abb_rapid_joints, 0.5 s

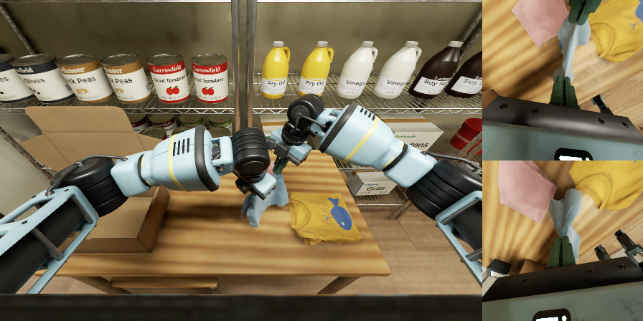R joints 81 27 -68 84 -100 93 98, 511 -116 1008, -3 20 -98, -71 -70 -12, 2. L joints 81 11 -79 100 58 -93 37, 435 -38 1001, 27 -10 -96, -71 -69 -13, 2. Torso joints 509. Base. Head 0 44. Camera 106 0 1438, 72 0 -69, 0 -100 0
T_ROB_R: MoveAbsJ [80.8,27.0,-67.9,84.4,-100.2,92.9,98.2], vmax, fine, tool0;
T_ROB_R: g_MoveTo 2.3;
T_ROB_L: MoveAbsJ [81.2,10.5,-78.6,100.0,57.9,-93.3,37.4], vmax, fine, tool0;
T_ROB_L: g_MoveTo 2.0;
Set_torso [509.1];
Set_base [0.0,0.0,0.0];
Set_head [0.1,44.0];

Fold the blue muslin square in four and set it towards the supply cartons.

T_ROB_R: MoveAbsJ [82.0,25.3,-69.4,78.3,-96.3,97.5,81.5], vmax, fine, tool0;
T_ROB_R: g_MoveTo 4.3;
T_ROB_L: MoveAbsJ [80.5,2.5,-77.7,94.4,59.1,-98.1,53.9], vmax, fine, tool0;
T_ROB_L: g_MoveTo 2.7;
Set_head [0.1,43.9];
